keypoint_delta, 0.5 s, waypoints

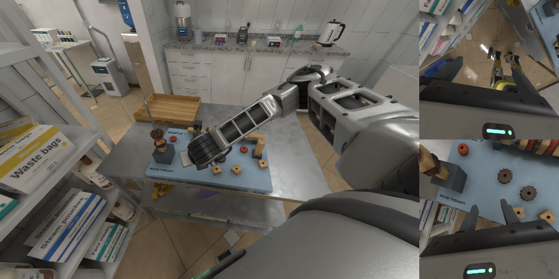R -52 424 307, -19 85 50, 93 0 36, 50. L -358 125 33, 0 100 0, 90 0 44, 110. Head -26 47. Camera 545, 0 73 69, 100 0 0

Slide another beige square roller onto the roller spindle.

R577553495509500510513500497 L500499500500501500500501500
